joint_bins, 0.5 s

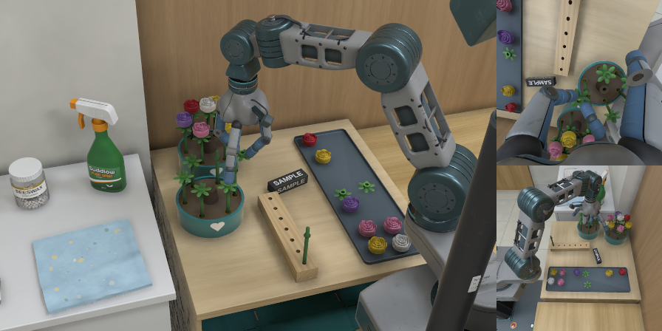R joints -2 -44 25 81 0 74 -13, 524 311 180, 0 -1 -100, 53 85 -1, 13, tips 0 -16 157, 107 0 150, 0 16 157, -109 0 150. Torso joints 533. Base. Camera -561 643 1059, 74 -24 -63, -29 -96 2

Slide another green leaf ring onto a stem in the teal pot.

132 118 139 116 124 129 139 0 128 128 128 128 128 128 128 128 128 128 128 128 129 128 128 128
